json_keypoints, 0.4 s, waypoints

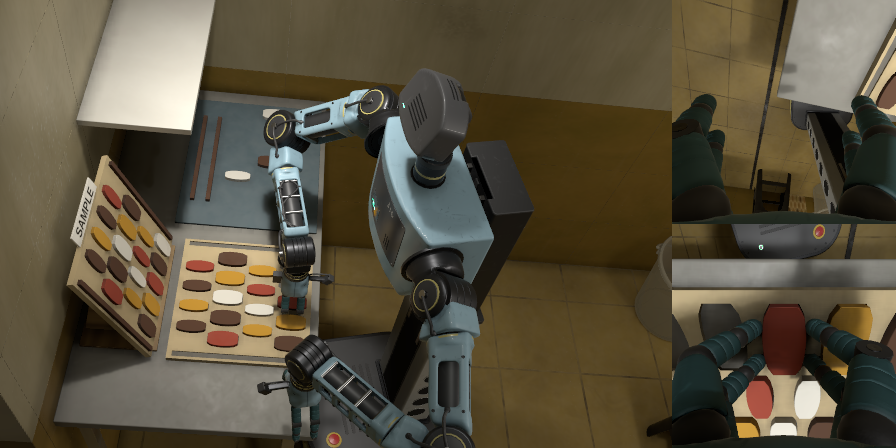R 275 -53 27, 0 0 -100, 21 98 0, 36, tips 19 -26 131, 19 26 131, -19 26 131, -19 -26 131. L 322 272 171, 0 0 -100, 0 -100 0, 112, tips 19 66 131, 19 -66 131, -19 -66 131, -19 66 131. Base. Camera 524 830 1628, -20 -55 -81, -97 20 11
{"right": {"points": [274.6, -53.6, 147.3, 268.8, -81.0, 27.2, 280.3, -25.9, 27.3], "thumb": [18.7, -26.0, 130.7], "index": [18.6, 26.4, 131.0], "middle": [-18.6, 26.3, 131.2], "ring": [-18.6, -25.8, 131.3]}, "left": {"points": [321.4, 271.9, 291.2, 321.9, 205.9, 171.2, 321.7, 337.6, 171.1], "thumb": [18.6, 66.1, 131.1], "index": [18.6, -66.1, 131.0], "middle": [-18.6, -66.1, 131.0], "ring": [-18.6, 66.1, 131.0]}, "base": [0.0, 0.0, 0.000]}

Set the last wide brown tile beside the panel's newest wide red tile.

{"right": {"points": [274.3, -54.5, 158.8, 268.1, -83.7, 38.8, 280.5, -24.8, 38.9], "thumb": [18.7, -28.7, 130.7], "index": [18.6, 29.0, 130.9], "middle": [-18.6, 28.9, 131.1], "ring": [-18.6, -29.4, 131.2]}, "left": {"points": [321.5, 271.7, 291.1, 322.0, 205.8, 171.1, 321.8, 337.5, 171.1]}, "base": [-0.1, -0.2, 0.000]}
